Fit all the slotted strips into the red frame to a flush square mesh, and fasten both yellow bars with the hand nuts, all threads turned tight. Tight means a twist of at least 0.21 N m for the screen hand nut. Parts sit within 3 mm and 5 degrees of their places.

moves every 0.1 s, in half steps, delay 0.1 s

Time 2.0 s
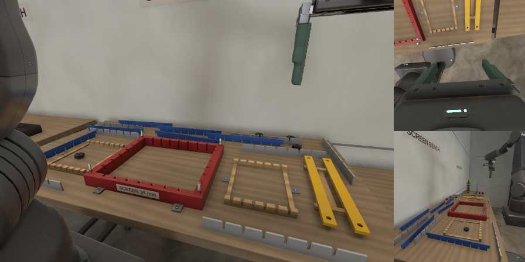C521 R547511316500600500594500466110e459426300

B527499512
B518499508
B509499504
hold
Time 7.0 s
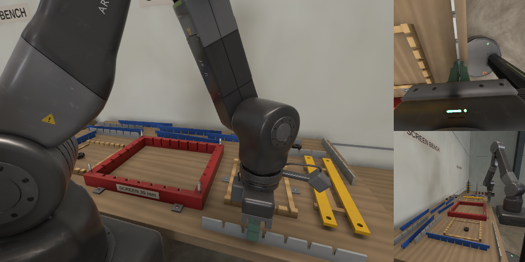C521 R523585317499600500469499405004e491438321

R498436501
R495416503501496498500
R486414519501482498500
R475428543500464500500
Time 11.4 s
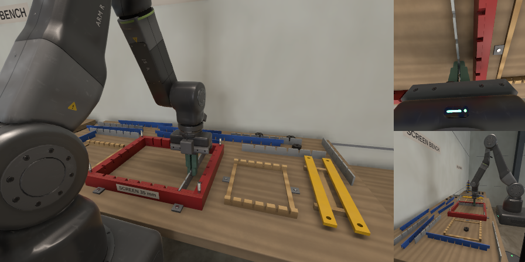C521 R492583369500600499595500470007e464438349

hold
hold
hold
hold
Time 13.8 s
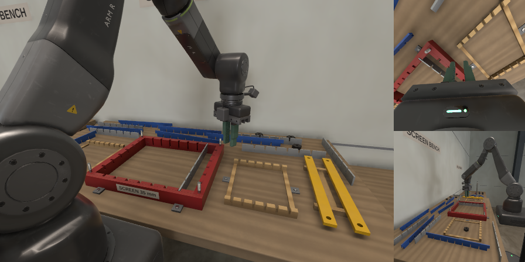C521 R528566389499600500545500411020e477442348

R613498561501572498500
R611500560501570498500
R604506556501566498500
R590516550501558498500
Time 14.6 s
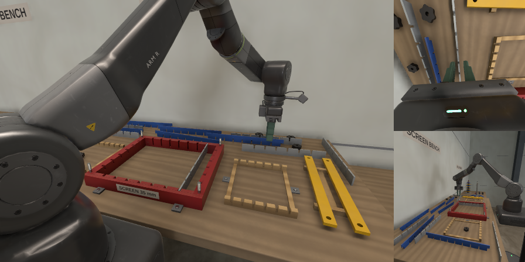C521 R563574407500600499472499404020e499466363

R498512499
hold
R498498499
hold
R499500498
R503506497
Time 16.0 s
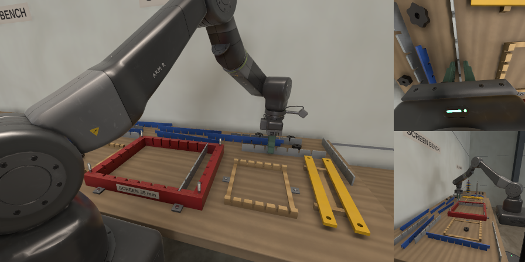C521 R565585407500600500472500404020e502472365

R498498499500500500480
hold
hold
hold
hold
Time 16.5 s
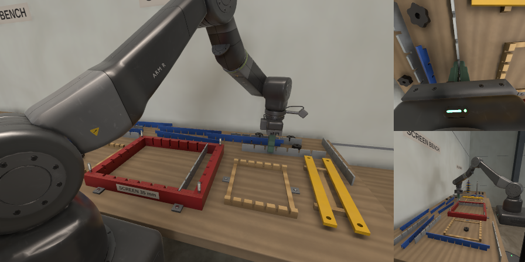C521 R565585407500600500472500404004e502472365

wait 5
R497496497
hold
hold
hold
R498482499
R498464499
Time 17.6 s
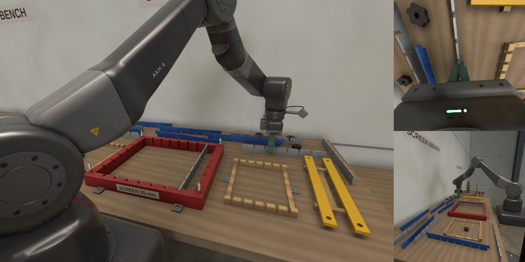C521 R565585407500600499472499404004e502471365

R498438499
R492418498501498498500
R476414491500488500500
R456424481500476500500
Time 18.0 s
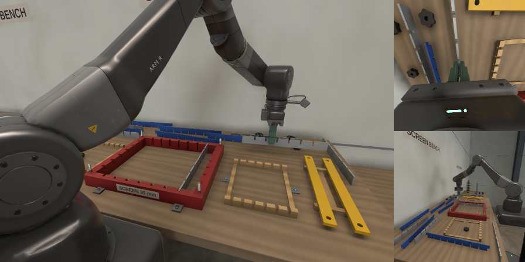C521 R564571407500600500473500404004e497463360

R426448468500462500500
R400470456500450500500
R384488449499440502500
R376494446499434502500
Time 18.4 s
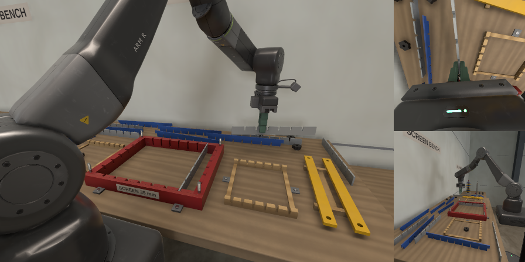C521 R547562399500600500505500400004e484448353

R374498446499432502500
R373496443498434501500
R373496443498434501500
R375496444498434501500
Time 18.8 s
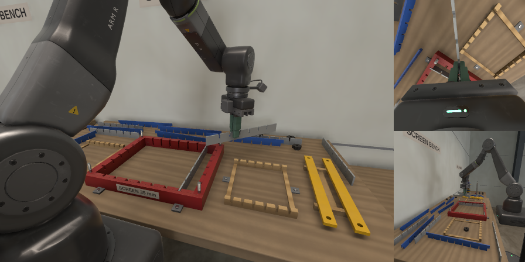C521 R520562388499600499552500415004e469437344

R375498444498434501500
R378500447497434503500
R391506453499442502500
R410516459499452502500
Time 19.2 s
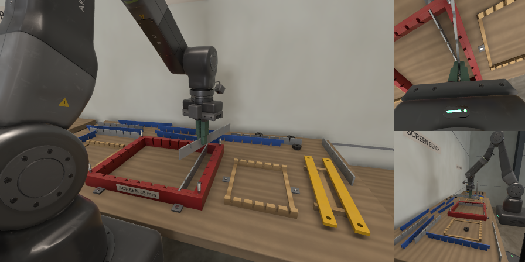C521 R494562377499600496587499450004e455430335

R438528471499468502500
R467538486499482502500
R487534496
R496524499
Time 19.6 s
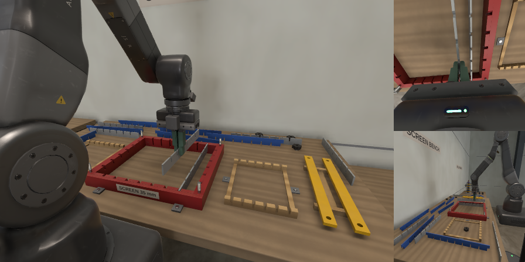C521 R482569371498600495595500470004e453431338

hold
hold
R501498498
hold
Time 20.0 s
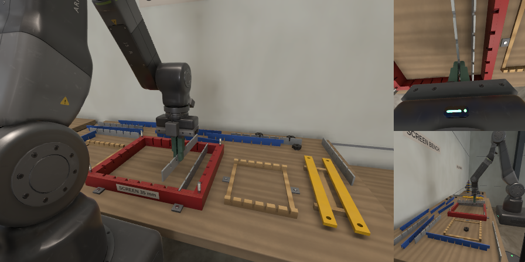C521 R482571371498600496595500470004e454432340

hold
R500502500
R500506500
R500510500
R500512500
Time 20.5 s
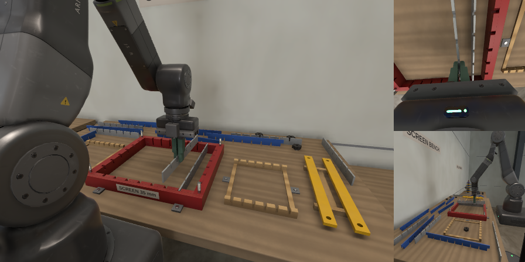C521 R482573372498600495595500469004e455433342

R501508504
R502504507502500499500
R501504504505498497500
R499506502505498497500
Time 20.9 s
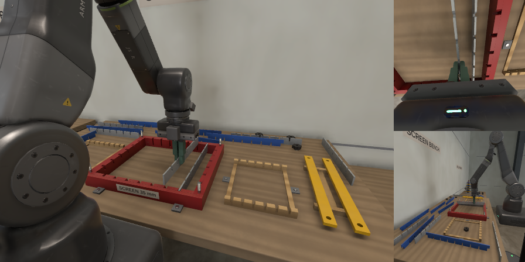C521 R483575372499600496595500469004e455434344

R500508500507500498500
R498512499
R499520498
R499528498
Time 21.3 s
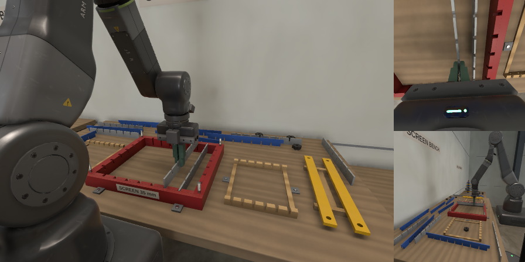C521 R483577372500600499595500470004e456435346

R499526498502500501500
R499518498
R499510498
R499504498
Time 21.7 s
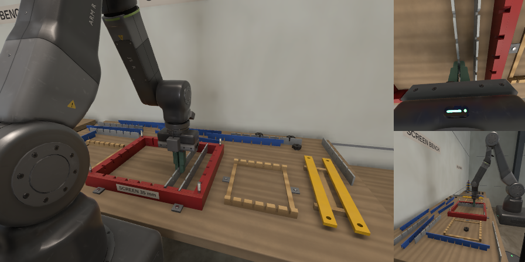C521 R483583372500600500595500470004e458438351

R499502498
hold
hold
R499504498498500499516
hold
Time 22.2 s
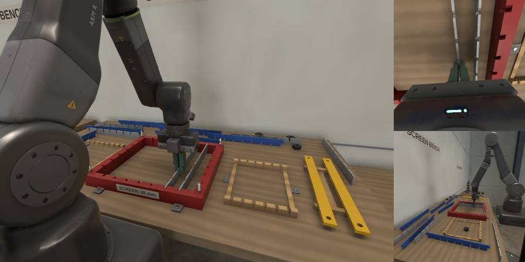C521 R483583372500600500595500470004e458438351

hold
hold
R498500499
hold
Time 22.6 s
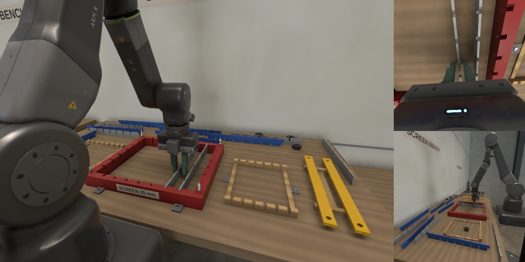C521 R482584372500600500595500470020e458438351

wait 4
R501500498
hold
R501500498
hold
hold
R501484498
R498466499
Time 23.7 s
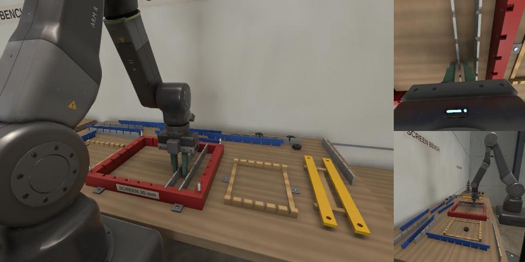C521 R483582372500600499595499470020e458437350

R492444498502496501500
R480430498502492501500
R449434495500480500500
R419452492498466499500
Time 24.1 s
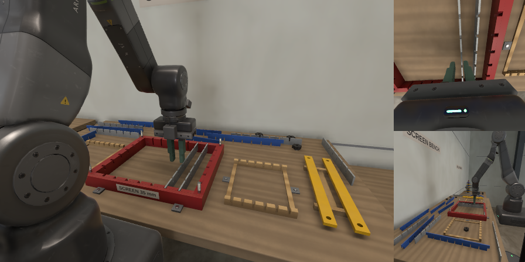C521 R478569372500600500597500477020e450430336

R390474490500452500500
R369492490500444500500
R359500489499440502500
R359502489499440502500
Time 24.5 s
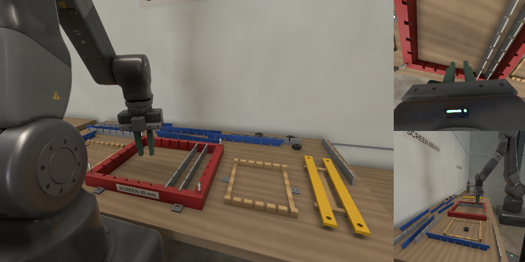C521 R451566370501600500599499516020e438427327

R359500489499440502500
R357500489499438502500
R357502489499438502500
R359502491499440502500
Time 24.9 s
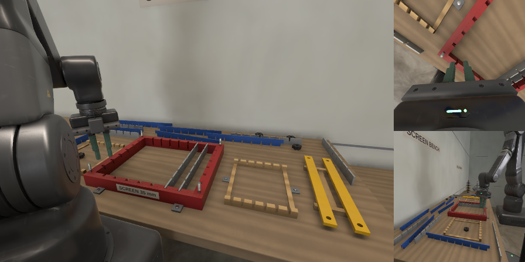C521 R421566368502600500582499557020e426427324

R359500491499440504500
R359502489499440504500
R365506491499442502500
R377514493499448502500
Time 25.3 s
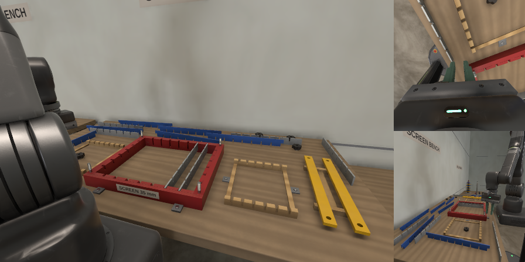C521 R392567366501600500550499587020e413429323

R406530493499460502500
R437542496499472502500
R469542499499486502500
R491532502
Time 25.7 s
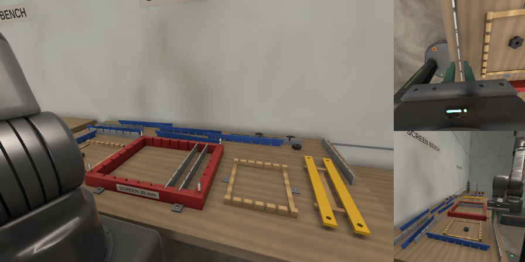C521 R377574365501600500530500595020e401434328

R502518501
hold
hold
hold
hold
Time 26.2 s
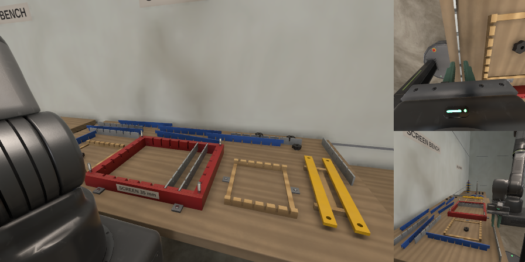C521 R377577365501600500530500595020e399436329

hold
hold
R504500501
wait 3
R504508499
R507516498
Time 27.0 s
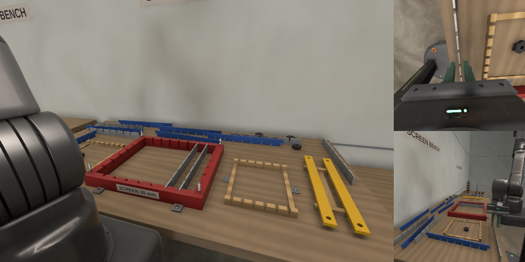C521 R377577366500600500530500595020e398436330

R505526497
R502530499
R502528501
R502520501
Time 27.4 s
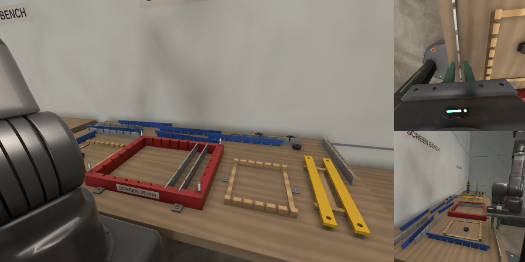C521 R378583365501600500530500595020e394439333

R502510499
hold
hold
R500500500499500502480
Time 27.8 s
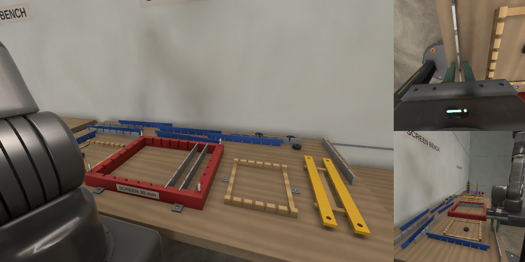C521 R378585365501600500530500595020e393440334

hold
hold
hold
hold
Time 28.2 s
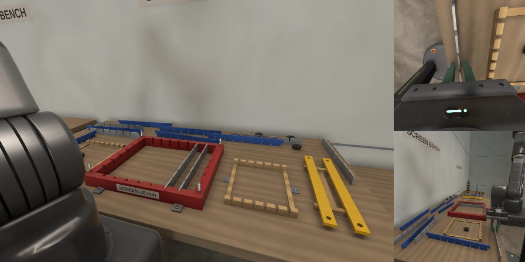C521 R378585365500600500530500595012e393440334

hold
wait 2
R502484501
R502464501
R502436499500502500500
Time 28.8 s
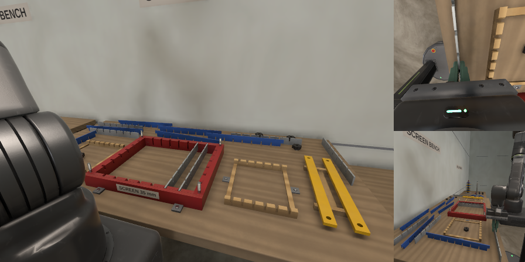C521 R378583366500600500530500595004e395438332

R506416500502504501500
R523414507502518501500
R548428514500536500500
R578454525498560499500
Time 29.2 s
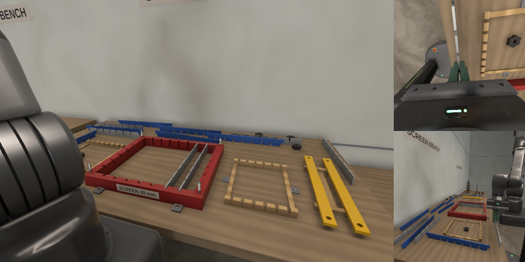C521 R381567367500600500539500592004e411430323

R603476533498578499500
R618490537499590498500
R625496537499596498500
R627500538499598498500
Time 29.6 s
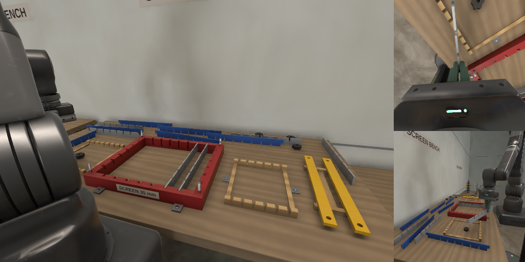C521 R403562373501600498584500554004e422428325

R625500537499596498500
R613508534498588499500
R596516529500574500500
R567530522501552498500
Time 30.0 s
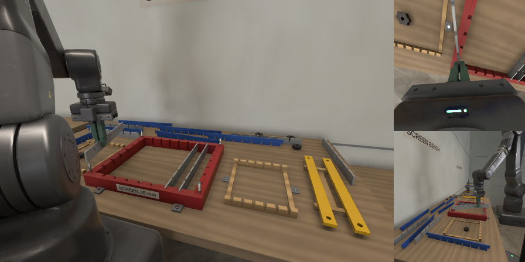C521 R428563381499600495599501489004e430428332

R540538512501530498500
R517536505
R504526499
R501512498
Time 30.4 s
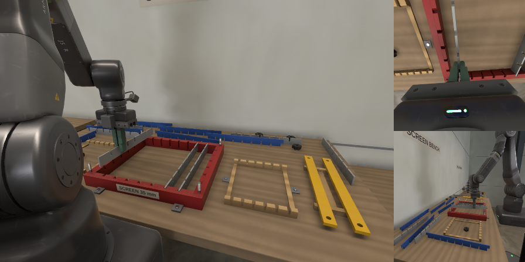C521 R435570383499600495595500470004e430432341

hold
hold
hold
R500502500
R500506500
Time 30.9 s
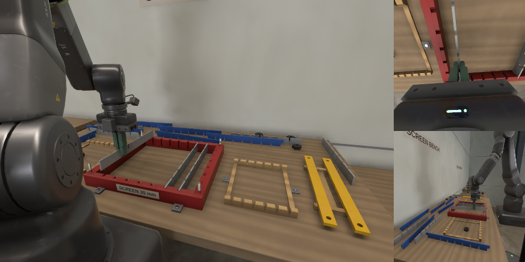C521 R435571383499600495596500470004e430432341

R500510500
R500512500502502501500
R503508503
R504504507
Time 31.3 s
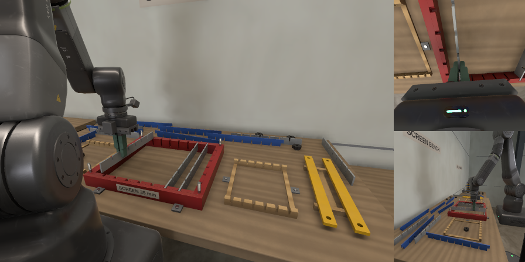C521 R435574384498600496595500469004e429433344

R503504505502500499500
R501506502507500498500
R501510502507500498500
R500512500507500498500
